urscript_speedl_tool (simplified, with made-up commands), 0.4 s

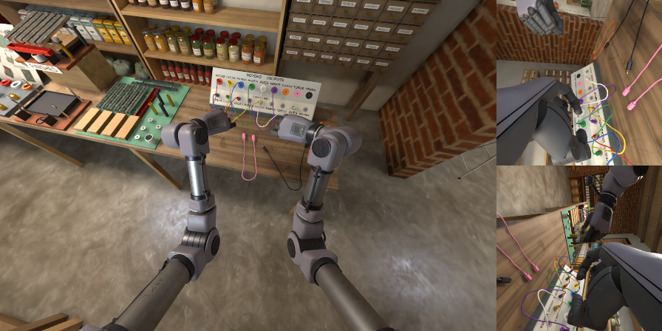R 131 477 391, -1 67 74, -99 -13 11, 12, tips 16 27 109, 23 66 110, 5 43 74, -11 40 66, -27 38 60. L -105 509 445, -7 67 74, -97 14 -21, 13, tips 15 -27 109, 23 -66 110, 5 -43 74, -11 -40 66, -27 -38 59. Base. Head 0 63. Camera 1538, 0 89 45, 100 0 0

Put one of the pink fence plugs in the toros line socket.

right: speedl(in_tool([0.000, 0.000, 0.000, 0.00, 0.00, 0.00]), a=5)
right: rq_move(222)
right: set_thumb([0.000, 0.000, 0.000])
right: set_index([0.000, 0.000, 0.000])
right: set_middle([0.000, 0.000, 0.000])
right: set_ring([0.000, 0.000, 0.000])
right: set_little([0.000, 0.000, 0.000])
left: speedl(in_tool([0.142, 0.012, 0.160, 0.00, 0.00, 0.00]), a=5)
left: rq_move(221)
left: set_thumb([0.000, 0.000, 0.000])
left: set_index([0.000, 0.000, 0.000])
left: set_middle([0.000, 0.000, 0.000])
left: set_ring([0.000, 0.000, 0.000])
left: set_little([0.000, 0.000, 0.000])
set_base([0.000, 0.000, 0.000])
set_head([0.00, 0.00])
